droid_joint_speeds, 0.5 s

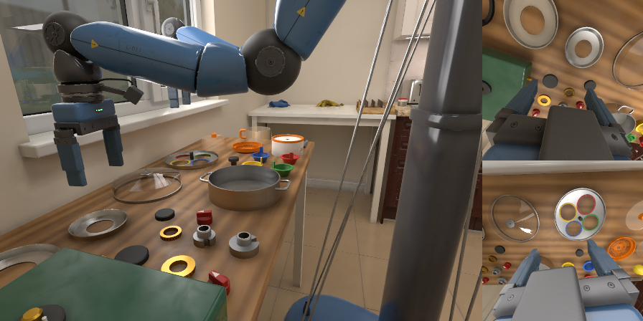R joints -3 32 84 0 -115 3, 605 -189 239, 0 0 -100, 0 -100 0, 94. L joints 7 25 80 0 -105 -7, 583 274 164, 0 0 -100, 0 -100 0, 94. Torso joints 837. Base. Camera 233 684 322, 18 -94 -30, -98 -18 -3

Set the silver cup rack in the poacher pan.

[0.00, 0.00, 0.00, 0.00, 0.00, 0.00, 0.00, 0.00, 0.00, 0.00, 0.00, 0.00, 0.00, 0.00, 0.000, 0.035, -0.002, 0.034]
